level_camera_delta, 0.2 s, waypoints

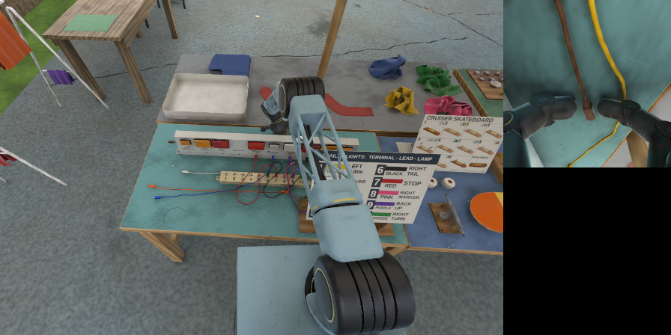R 192 1056 889, 34 94 6, -1 -5 100, 22, tips 0 -24 157, 30 124 157, 0 22 160, -30 125 156. Base. Head -2 57. Camera 1911, 0 83 55, 100 0 0

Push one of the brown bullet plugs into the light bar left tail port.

R502505500500500500493t500504501i500500500m500495500 B500500500 E500500
